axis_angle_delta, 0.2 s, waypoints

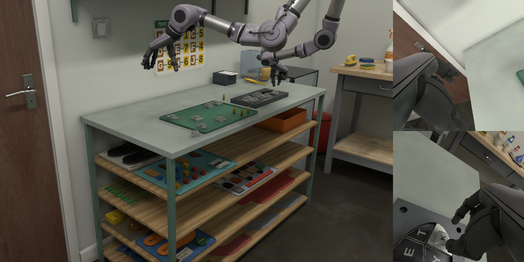R 355 -417 926, 0 -1 -100, -48 -88 1, 14, tips 15 26 125, 22 67 126, 5 44 72, -11 41 64, -27 39 57. L 593 425 1133, 0 0 -100, -100 0 0, 96, tips 15 12 123, 26 -105 124, 5 -106 125, -16 -106 122, -40 -102 103. Base. Camera -161 1601 1389, 43 -83 -35, -89 -46 1

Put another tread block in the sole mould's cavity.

right position: 0.0 0.0 0.4; rotation: -0.29 0.88 -0.37 0.1; gripper: 1.4; thumb: 0.0 -0.1 0.0; index: 0.0 0.0 0.0; middle: 0.0 0.0 0.2; ring: 0.0 0.0 0.2; little: 0.0 0.0 0.1
left position: 0.0 0.0 0.0; thumb: 0.0 0.0 0.0
